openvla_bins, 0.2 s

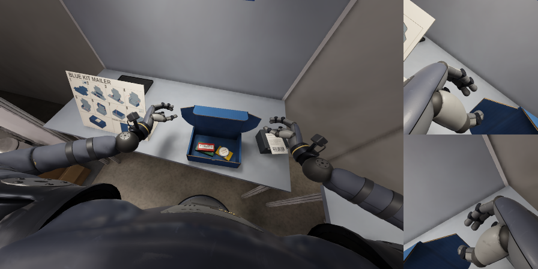R 283 -41 557, -67 -36 64, 69 -63 36, 34, tips 15 23 125, 23 71 126, 6 71 125, -10 40 66, -22 39 60. L -130 -99 591, 84 -18 51, 44 78 -45, 33, tips 15 -23 124, 23 -71 126, 6 -71 125, -10 -41 66, -21 -39 60. Base. Camera 668, 0 -52 -86

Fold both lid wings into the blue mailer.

128 128 128 129 125 132 89 128 128 128 128 128 128 128 128 128 128 128 128 128 128 128 127 127 129 126 130 127 88 128 128 128 128 128 128 128 128 128 128 128 128 128 128 128 128 128 128
